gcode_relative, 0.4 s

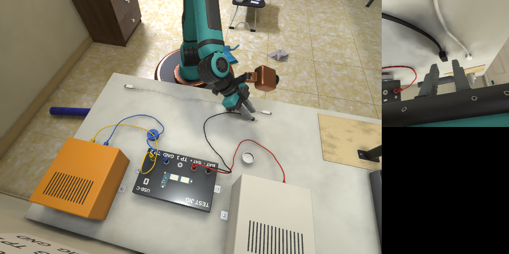R 571 353 32, 17 73 -66, -97 23 0, 26. Camera 998 235 607, -48 -13 -87, -25 97 -1

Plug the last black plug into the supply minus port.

G91 G1 X-0.3 Y1.4 Z-9.5
